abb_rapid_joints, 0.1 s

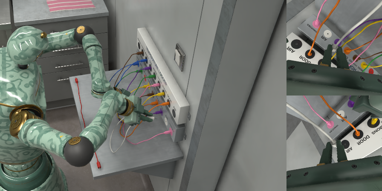R joints 142 56 -123 126 -142 70 -90, 580 -245 218, 77 2 -64, 30 87 39, 13. L joints 123 -8 -108 91 -149 86 -69, 566 -133 166, 77 -13 -62, -20 88 -44, 13. Torso joints 229. Base. Camera 220 -1159 1269, 24 68 -69, 96 -29 5
T_ROB_R: MoveAbsJ [142.3,56.1,-123.1,125.9,-142.3,70.4,-89.7], vmax, fine, tool0;
T_ROB_R: g_MoveTo 13.5;
T_ROB_L: MoveAbsJ [123.0,-8.1,-107.8,91.3,-149.2,86.0,-69.3], vmax, fine, tool0;
T_ROB_L: g_MoveTo 13.5;
Set_torso [229.3];
Set_base [0.0,0.0,0.0];

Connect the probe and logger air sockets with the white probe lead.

T_ROB_R: MoveAbsJ [139.7,58.5,-121.1,119.9,-134.4,58.4,-98.0], vmax, fine, tool0;
T_ROB_R: g_MoveTo 0.5;
T_ROB_L: MoveAbsJ [116.8,-5.5,-109.8,86.3,-151.9,72.7,-69.5], vmax, fine, tool0;
T_ROB_L: g_MoveTo 0.2;
Set_torso [228.2];
